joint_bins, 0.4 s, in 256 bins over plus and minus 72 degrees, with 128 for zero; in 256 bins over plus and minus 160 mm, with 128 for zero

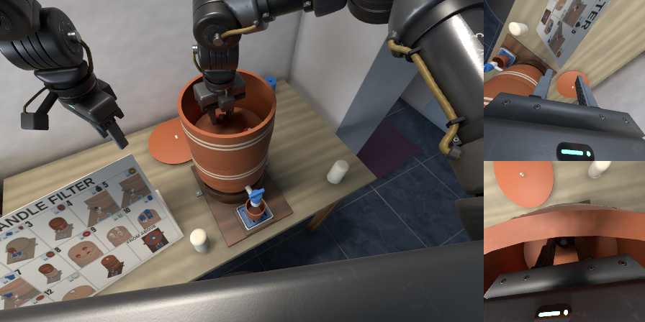R joints 107 -1 -115 85 -63 12 -23, 559 -11 256, 12 4 -99, 34 -94 0, 35. L joints 123 30 -118 120 -67 19 -43, 460 220 332, 0 0 -100, 64 76 0, 45. Torso joints 735. Base. Head -7 57. Camera 119 -9 717, 54 -7 -84, -13 -99 0

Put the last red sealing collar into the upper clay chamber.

128 128 128 129 128 127 129 116 128 128 128 128 128 128 128 104 128 128 128 128 128 128
